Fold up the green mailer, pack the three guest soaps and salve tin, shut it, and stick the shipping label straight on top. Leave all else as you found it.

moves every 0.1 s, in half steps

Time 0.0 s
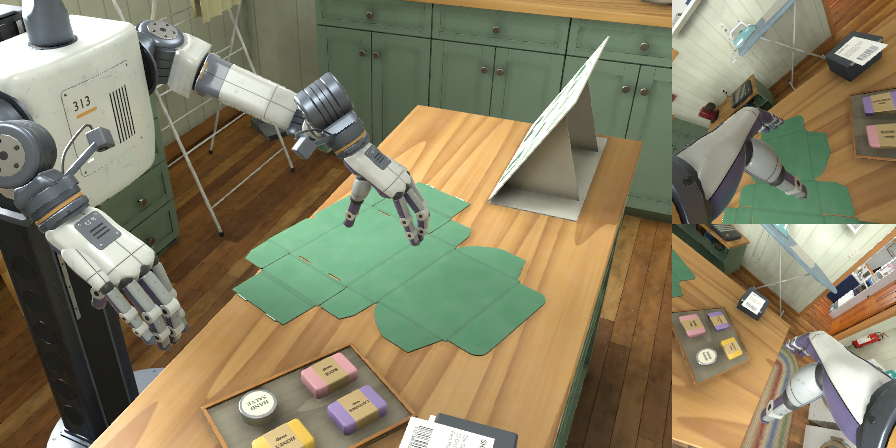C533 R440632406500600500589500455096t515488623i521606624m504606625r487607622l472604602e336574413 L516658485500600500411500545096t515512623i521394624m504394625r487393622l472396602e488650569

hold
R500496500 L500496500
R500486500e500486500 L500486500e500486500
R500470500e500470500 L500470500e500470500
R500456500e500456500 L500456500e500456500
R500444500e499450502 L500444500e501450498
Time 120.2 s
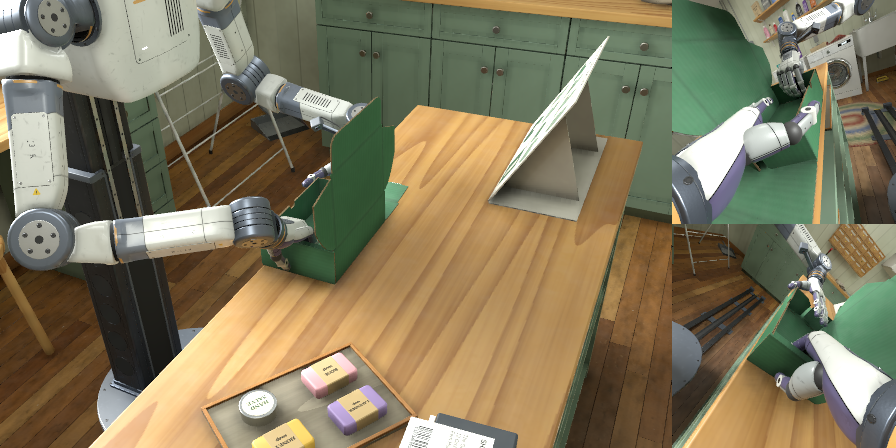C533 R473701522506599514540485590003t516541622i524559625m504559624r488559621l473560609e384653478 L496704576474586456497545589074t592441583i527357597m504347602r482355597l463378587e442660656

Rt502525488i496482492m500491496 Lm500500501l497499499
R500500500501500498500t501520492i496485494m500493497 Lt500499499l497499499
Rt500513495i498489495m500495497r501497499 Lm500500501l497500499
Rt501508498i500491497m501495498l500497499 Lm500499498
Rt500506498i500492497m501496498 Lt500500501l498499499
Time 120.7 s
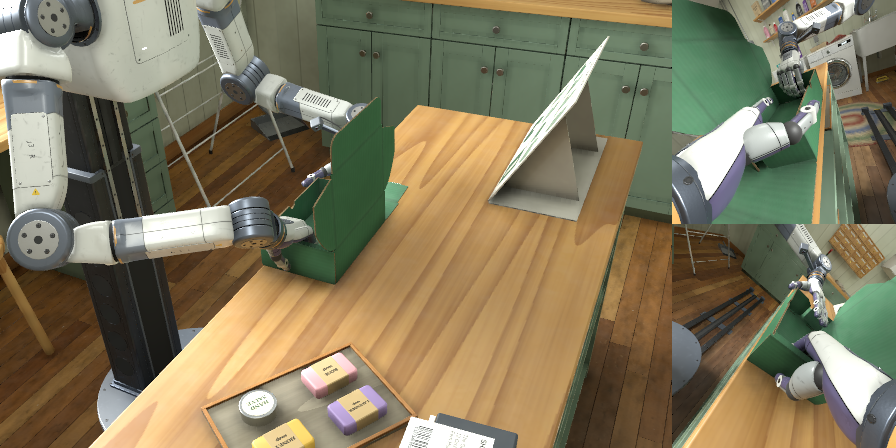C533 R472701522507599514540485590004t515540622i521559625m504559624r488559622l472560610e383653478 L496704576474586456497545589074t592440582i527357597m504346602r482355597l459376584e442660656

Rt500504499i500494498m501497498r500498499l500498499
Rt500504499i500493497 Lt499500501m500498498
R500500500500500500500t500503500i500494498m500498499l500499500 L500500500500500500500m500498498l500499499
Rr500499500 Ll501499499
R499500497500502500500i499496499 L500502500499500502500m500499499l502499499
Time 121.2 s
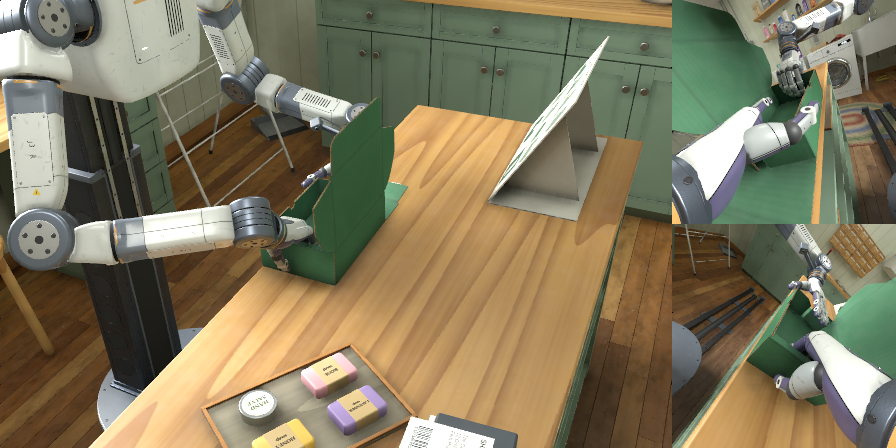C533 R473701523507599514540485590006t515538624i522558625m504559624r488558621l472559609e383653478 L496704576474586456498545589074t591440583i527357597m504346602r482355597l459374581e442660657

R499500497502502501500i499495498m500498499 Lm500499499l502499499
Rl501499500 Lm500499499l502499499
Lm500499499l500499499
Ri500495499 Lm500499499l498499499
Lm500499499l497500499
Rt500503499i500497499m500498500 Ll496503503
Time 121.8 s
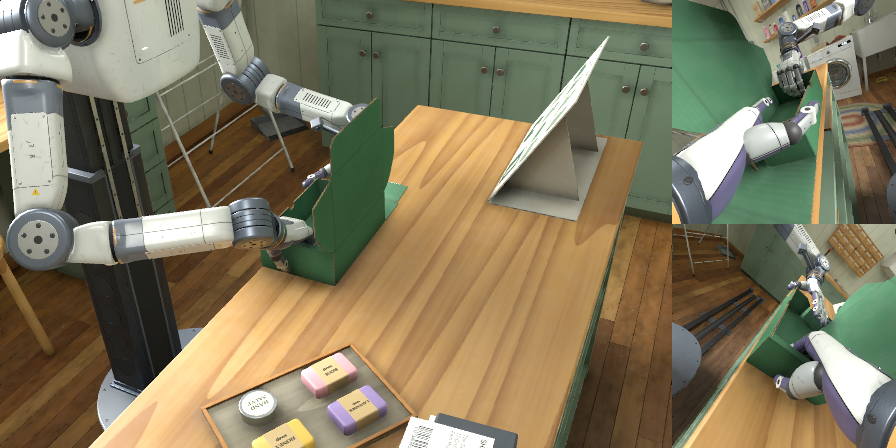C533 R472701522506599514540484590006t515537624i521558625m504559624r488559622l473559610e383653478 L496704576473586456497545589074t591440583i527357597m504345601r482355597l460373580e442660656

R500498500t500501500i500499499m500499500l500499500 Ll498506507
Rt500499500i500501500m500501500r500501500l500502500 Ll500510511
Rt500497500i500503500m500504500r500504500l500503500 Ll503511511
R500496500t500495500i500505500m500505500r500506500l500504500 Ll505508508
R502490501497500501500m500504500l500504500 Ll506500502
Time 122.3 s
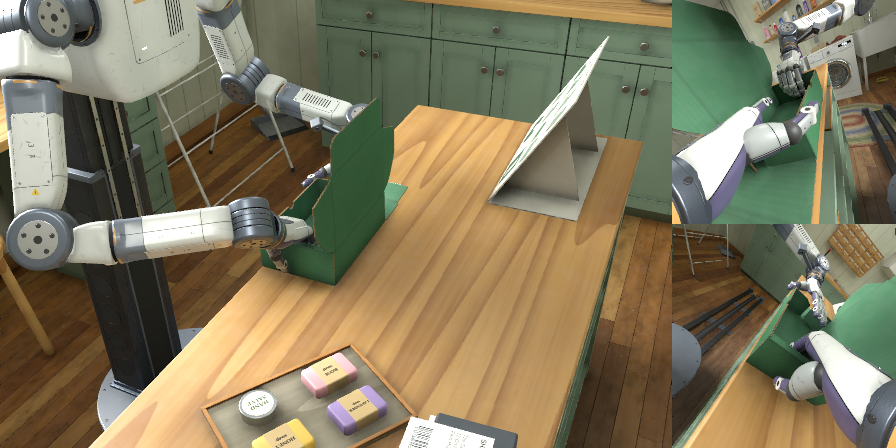C533 R472700522506599515541484590013t514534624i521562625m504562624r488562622l473562610e383653477 L496704576473586456497545589075t591440583i527357597m504345600r482355597l460385592e442660656

R502482501r500502500 L500502500501500503500t501500499l505495496
R501478503495500502500 Ll502489488
R501476503495500502500m500500499 Ll499496495
R501478503495500502500i499499499 Lt500499499l494497495
R501480503496500501500 Lt500499500l490498495
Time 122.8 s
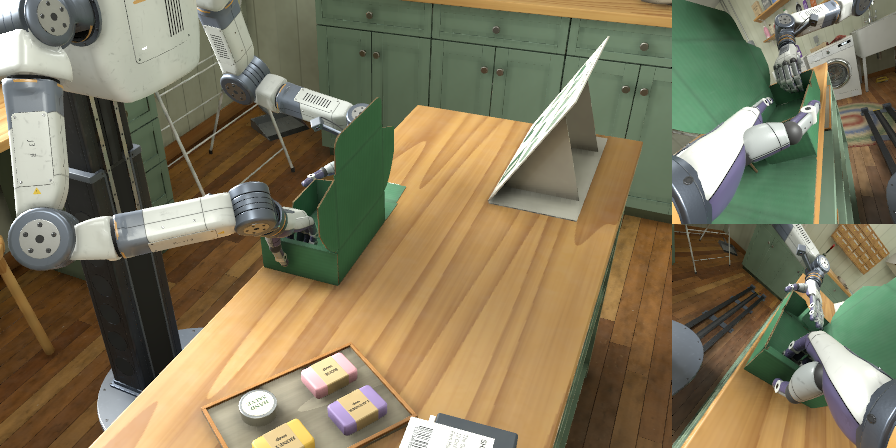C533 R473696523505599511541488590019t514531624i521565625m504565624r488565622l473565610e385652476 L496704576473586456497545589075t592441582i527357597m504345600r482355597l464377586e442660656

R501486503m500499500 Ll488498495
Lt499500501l490498495
Ll496497495
Rt500502499i500498500 Ll505496494
Rt501500499i501500500m500501500r500502500l500503500 Ll510495494
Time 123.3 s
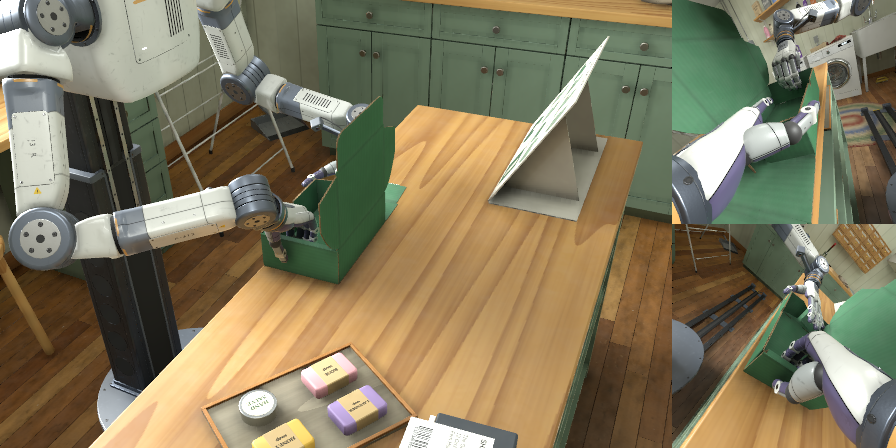C533 R473694523505599510541489591020t514530624i520565625m504565624r488565622l473565610e385652476 L496704576473586456497544590075t591441583i527357597m504345600r482355597l453374579e442660656

R503504503497500503500t501496499i501503500m500505500r500505500l500507500 Ll510496495
R507512505492500506500t501495500i501505500m500506501 Ll509496494
R511516506487500506500t501495500i500504500
R511518504485500505500t500496501i500503501m500500501 Ll502498496
R511520506485498505500t500501500i500501500m500501500r500497500l500497499 Ll496502502
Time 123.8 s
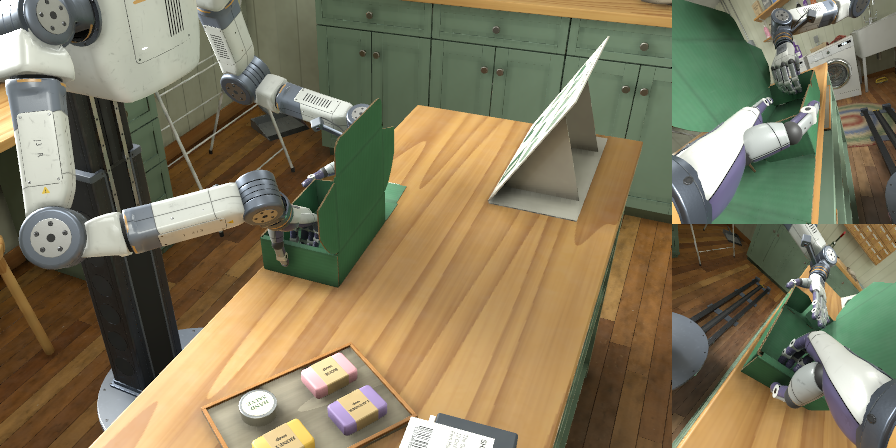C533 R474696524502600504541496591031t515524624i521570625m504571625r488569622l473571610e389652477 L496704576473586457497544590075t591441583i527357597m504345600r482355597l466370576e442660656

R511520506485498505500t500511498i500496499m500498499 Ll494504505
R509516505490498505500t501520495i499491498m500496499 Ll490504505
R506510502494500504500t502525492i499488497m500494498r500496499l500499500 Ll491502501
Rt501515495m500496499 Ll498500499
Rt500504500i500494499m500498500l500498500 Ll503500500
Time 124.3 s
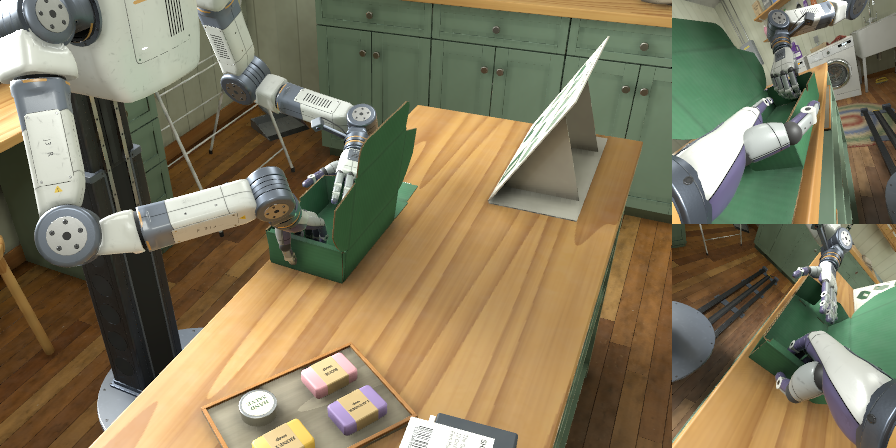C533 R476700524497600495540505591007t516542619i521564624m504565623r488564621l473568609e393653478 L496704576472586456497544590075t591441583i527357597m504345600r482355597l456377584e442660656

Rt500494503i500499500m500500501l500498500 Ll504499499
R500500500t500492503m500501501r500501500l500497500 Ll502498497
R500506500495500502500i500500501l500497500
R498512499488500504500t499495502i500500501
R498512499488500504500t500498501i500501501m500501501r500501501
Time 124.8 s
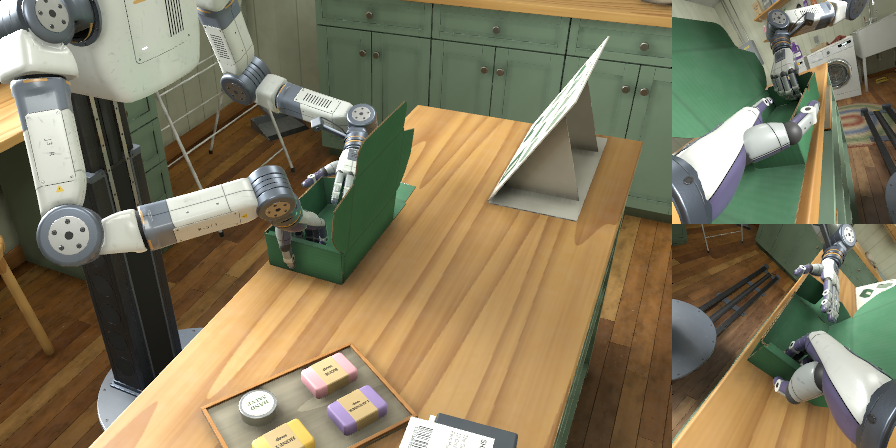C533 R476700524496600492540509591017t515533623i521565625m504566624r488565621l473564609e394653479 L496704576472586456497544590075t591441583i527357597m504345600r482355597l460377586e442660656

Rm500500501
R500502500497500501500l500499500
hold
Rt500499500r500499500
Rt501506499i500496499m500498499
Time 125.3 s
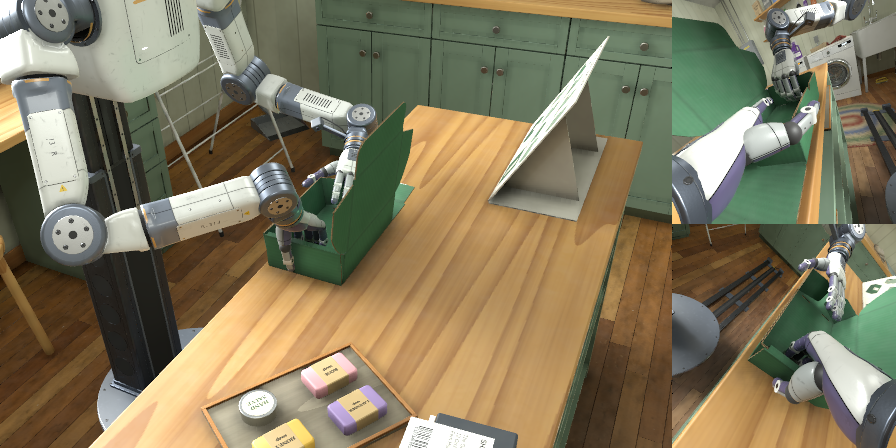C533 R476701524495599489540512591019t515532624i521566625m504566625r488565622l473563609e395653479 L496704576472586456497544590075t591441583i527357597m504345600r482355597l460377586e442660656

R501502498t502520493i500489497m500494498r500497499
R499502497t504533485i500482494m500491497r500495498
Rt504534482i499480492m500491496r500495498
R499500497503500499500t504528485i499478491m500491496l500499500
R498500495508500496500m500490496r500497499l500498500
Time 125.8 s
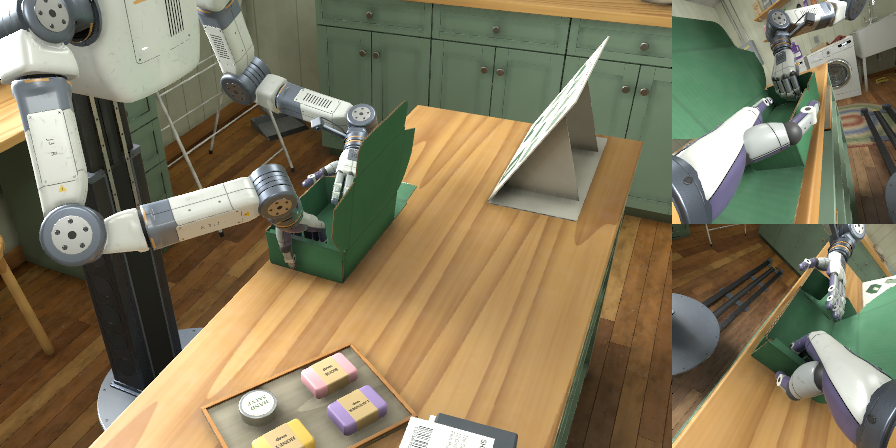C533 R476701524495599489540512591004t516543621i521562624m504562624r487561620l473563609e395653479 L496704576472586456497544590075t591441583i527357597m504345600r482355597l460377586e442660656

R496500492512500496500i499477491
R496498492515500493500t504529484i498477490m501489496l500498500
R498496493518500492500i499477490l500498500
R496498492520500490500
R496500492522500491500
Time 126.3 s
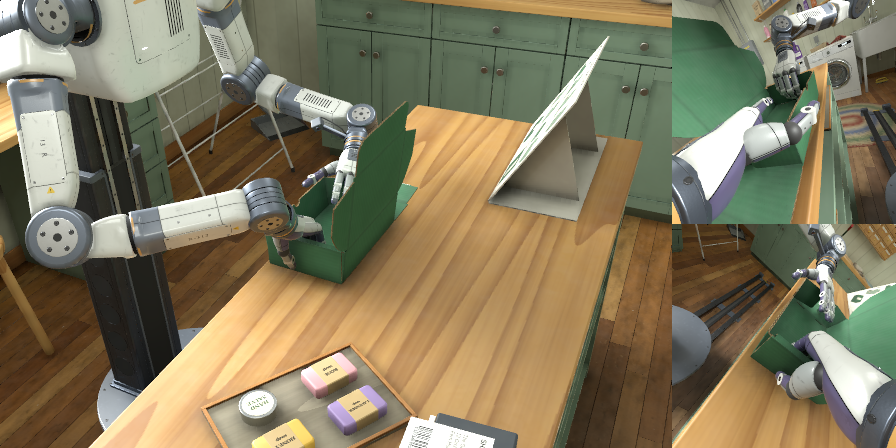C533 R475701523501600503540497592003t516543621i520561625m504561624r487561620l473560609e389653477 L496704576472586456497544590075t591441583i527357597m504345600r482355597l460377585e442660656

R496500492522500491500
R499498496518500492500
Rt503527485i499475489m500488495r501497499l500498500
hold
hold
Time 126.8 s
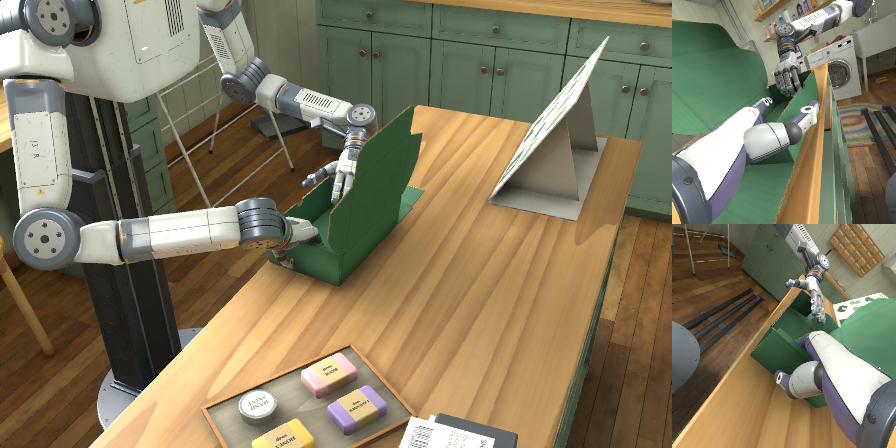C533 R475701522506599514540485590002t518544621i524562625m504560625r488560620l473559609e386653477 L496704576472586456497544590075t591441583i527357597m504345600r482355597l460377585e442660656

Rt501527485l500497499
Rt500526486i495478491m501490495l501498499 Lm500499498l500499499
Rt498519491i495482493m501492496r500499500
Rt497511496i496486495m500494497l501499500
Rt496506498i499489496m500495497r500501501l501501500 Lm500498498l500499499
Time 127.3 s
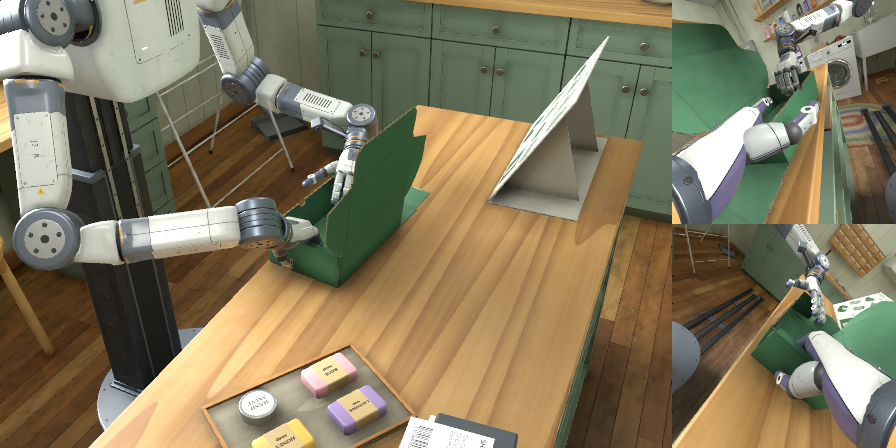C533 R475701522506599514540485591003t517543622i520562626m504560625r488559620l473558609e386653477 L496704576472586456497544590074t591441583i527357597m504346602r482355597l460376584e442660656

Rt496503499i500491496 Lm500498498
Rt497502499i500492497m500497498l499501500 Ll500499499
Rt498501500i500493498l499501500 Lm500499498
Ri500492498m500498500 Lm500499498l500499499
Ri500493498m500499500 Lm500499498
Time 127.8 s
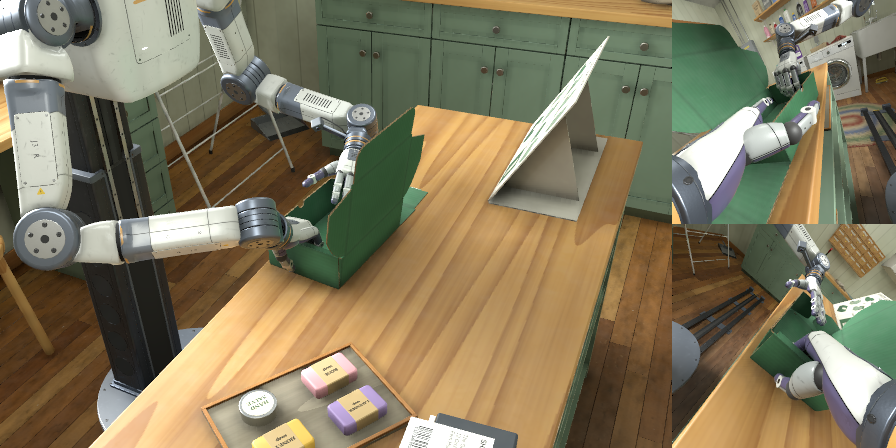C533 R475701522506599514540485590006t515539623i521560625m504559624r488560621l473560609e386653477 L496704576472586457497544590074t591441583i527357597m504346602r482355597l460375583e442660656

Lm500498498l499499499
Rt500512496i499491497m500497499r500499500 Lm500497496l500501501
Rt502525489i499484494m500493497r500498499 Lm500498497
Rt504534481i499478490m501490495r500496499l500499500 Lm500501501
Ri499477490 Lm500502502l500498497
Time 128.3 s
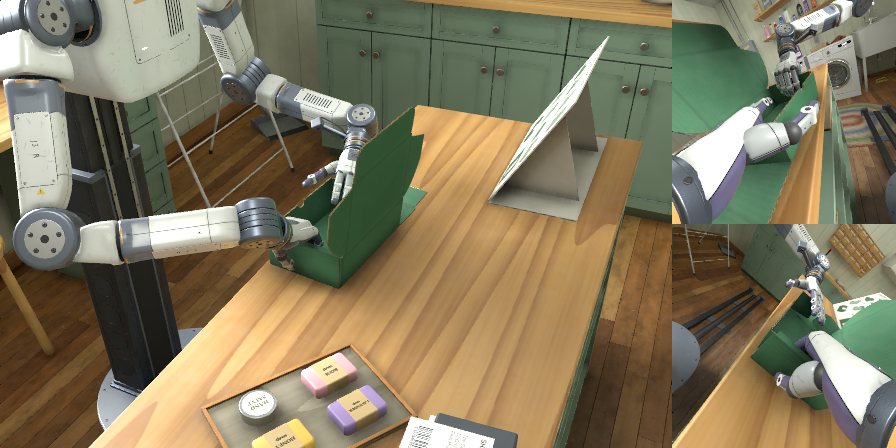C533 R475701522506599514540485590003t515542622i520560625m504559624r488558620l473559609e386653477 L496704576472586456497544590075t591441583i527357597m504345600r482355597l460378586e442660656

R500500500497500501500i500476489m501489495 Lm500502502
R499500502492500506500r500497499l500499500
R501502503485500507500
R503502503480500508500l501498500
R503504503480500508500
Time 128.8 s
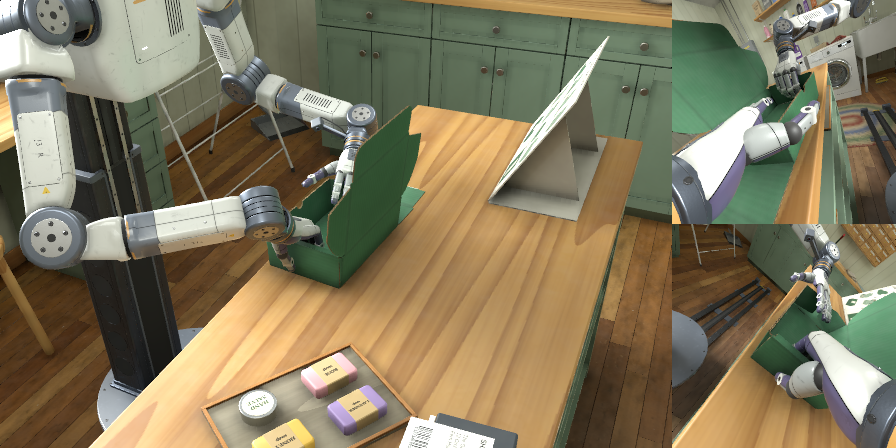C533 R475701522502600504540496592003t515541623i518560625m504559624r488558620l473558609e388653477 L496704576472586456497544590074t591441583i527357597m504347602r482355597l461377586e442660656

R501504503480500510500
R501506503480500510500
R501508503480500510500
R501510503482500508500
hold
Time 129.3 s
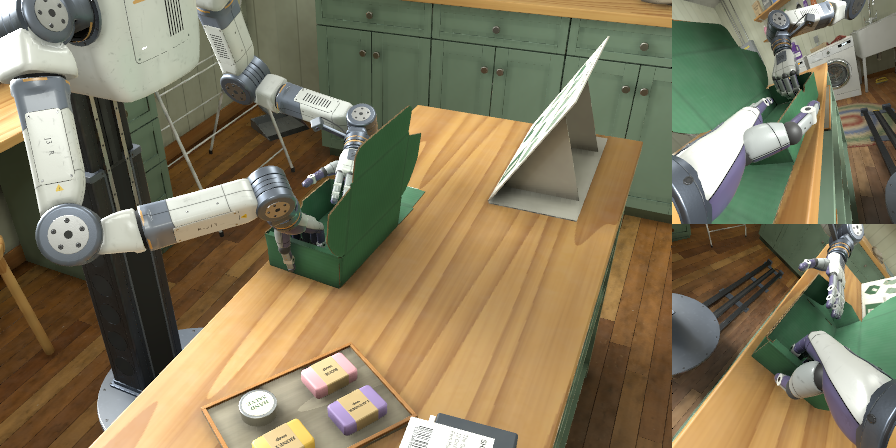C533 R475701522495599489540512591003t515540623i518558624m505557623r488556620l473557609e394652478 L496704576472586456497544590074t591441583i527357597m504347602r482355597l461377586e442660656

R501508498495502502500
R499508497t503535480m500492496r500499500l500499500 Ll499498497
hold
Rt503533482i502480492 Ll499499499
Rt502526488i502484494m500494498 Ll500499499
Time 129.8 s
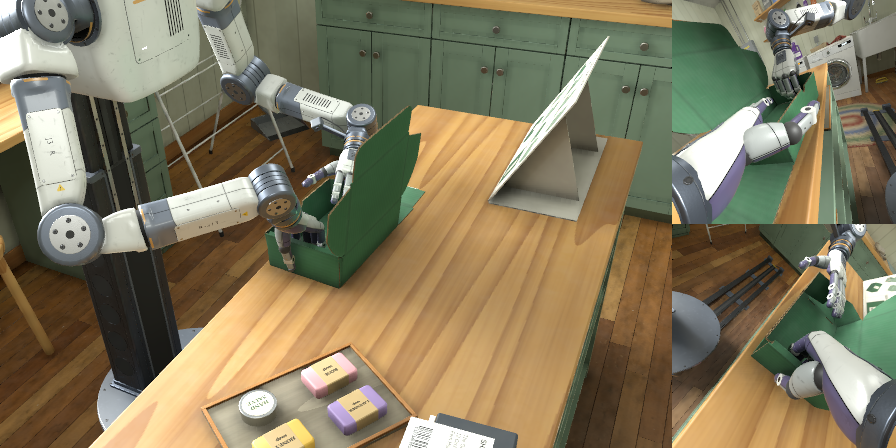C533 R475701522495599488541513590003t517540623i524558625m504557623r488556620l473557609e395652478 L496704576472586456497544590074t591441583i527357597m504347602r482355597l460377585e442660656

Rt500518492i499489496m500496499r500501501
Rt496514495i495491497m500498500 Ll500499499
Rt496511496i498493498m501499500 Ll500499499
Rt497509497i500494498
Rt498508498i500495499m500499500 Ll500499499
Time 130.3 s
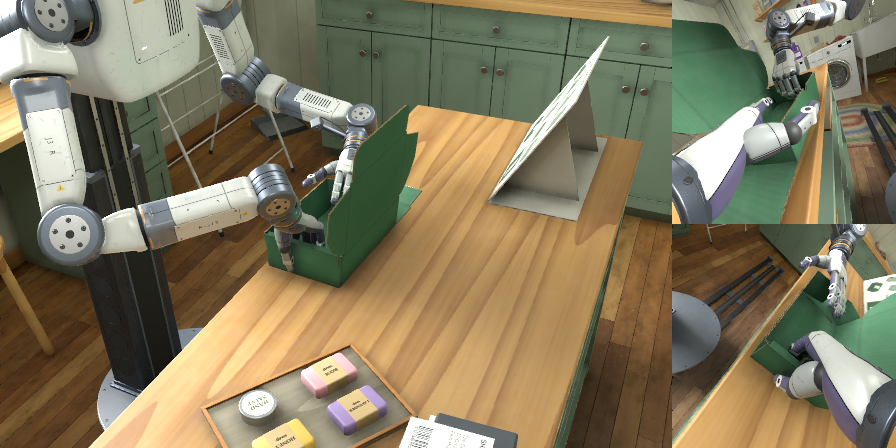C533 R475701523495599488540513590005t515538624i521559625m504558624r488557621l473556609e395652478 L495704576472586456497544589074t591441583i527357597m504347602r482355597l460376584e442660656

Rt498507498
Ri500496499m500499500l500501500 Ll500499499
Rt498506498
R501506498t499504499i500497499m500499500 Ll500501501
R500500500t500501500i500499500m499500500l500499500
R500496500t500498500i500502500m500502500r500502500l500501500 Ll500502502
Rt500497500i500504500m500504500r500504500l500504500
R500494500503500499500t500492500i500507500m500507500r500507500l499510500
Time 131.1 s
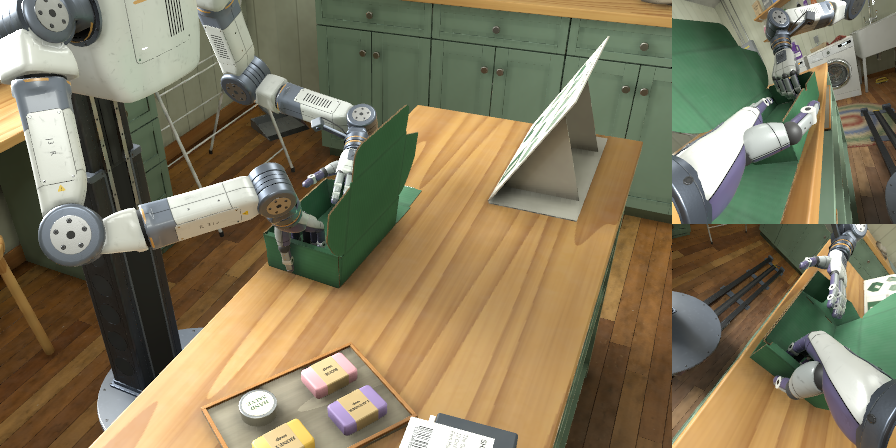C533 R475701523494599487540514590011t515535625i521562625m504560624r488559621l473558609e395652478 L496704576472586456497544590074t591441583i527357597m504347602r482355597l460377585e442660656

R498486499510500495500t500492499i500506500r500506500l500508500
R499480497518500492500t500493499i500505500m500504501r500504500l500506500
R499476496522500491500t500496499i500503500m500502501
R499478496522500491500t500499500i500502500r500501500
R499476497522498491500t501510499i500496500m500499500r500498500l500498500
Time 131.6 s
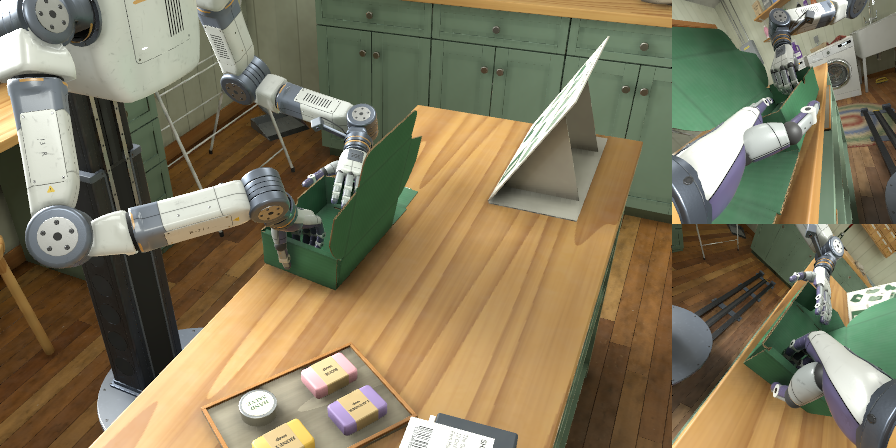C533 R475697523500600501541499591029t515525624i521570625m504568625r488565621l473567609e390652476 L496704576472586456497544590074t591441583i527357597m504347602r482355597l460377585e442660656

R501480498520498492500t502522495i499489498m500495498
R500486500t503534488i499482495m501491497
R500496500505500498500t503529488i499482494m501492497
Rt502512496i500490497m500496499r500498500l500498500
Rt501502500i500494499m500498500r500497500l500497500
